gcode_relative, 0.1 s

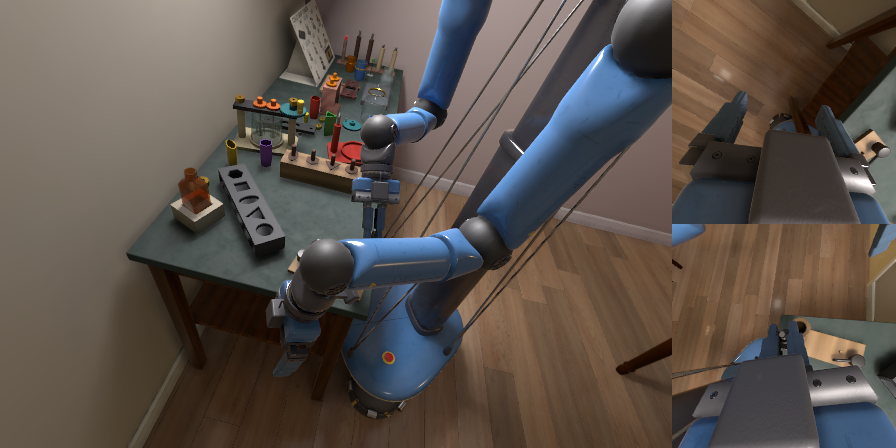R 299 111 932, 11 70 -71, 99 -16 0, 13. L 511 281 865, 26 0 -97, 0 -100 0, 94. Base. Camera 552 532 1439, -26 -65 -71, -97 21 15

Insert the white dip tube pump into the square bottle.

T1 G91 G1 X-0.8 Y-1.1 Z6.5 A0.0 B0.0 C0.0 S0.3
